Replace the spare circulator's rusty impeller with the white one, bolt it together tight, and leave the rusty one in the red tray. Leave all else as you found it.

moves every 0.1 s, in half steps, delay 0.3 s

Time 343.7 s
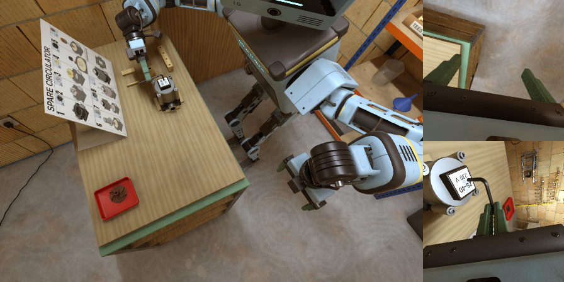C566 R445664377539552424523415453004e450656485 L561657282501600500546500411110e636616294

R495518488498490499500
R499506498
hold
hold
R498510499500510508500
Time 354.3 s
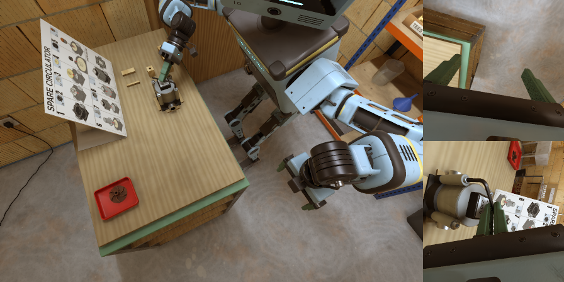C566 R455669386461553425485416448004e455653500 L561657282501600500546500411110e636616294

hold
hold
R500488494502494501500
R502478488504484499500
R505484483507464498500
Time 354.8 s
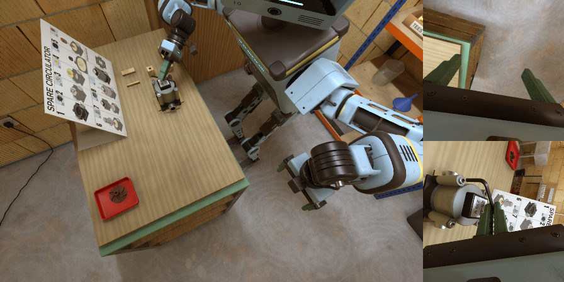C566 R455668386461553425485416448004e455651500 L561657282501600500546500411110e636616294

R508494480509446497500
R509498478507440496500
R509498476503438497500
R510500474501438498500
R511500476498438499500
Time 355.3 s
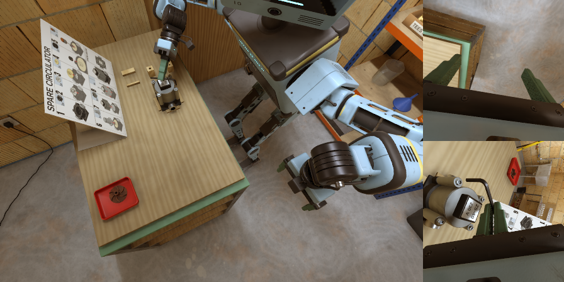C566 R456664381490559420504420441004e455648501 L561657282501600500546500411110e636616294

R513500479494438498500
R512502481490438497500
R509508484490452497500
R505516489492470498500
R502514494496486499500
